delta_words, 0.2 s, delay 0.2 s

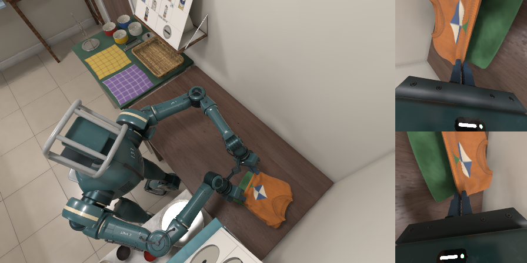R 148 1038 213, 63 75 -20, 65 -65 -40, 5. L 224 1041 338, 54 76 -37, -65 65 39, 5. Base. Camera 1143, -5 88 48, 100 5 0

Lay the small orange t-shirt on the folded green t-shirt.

R left 11 down 13 away 6 tipaway 1 tipleft 2 close 5 L left 10 down 13 away 6 tipaway 1 tipleft 2 close 5 B500500500
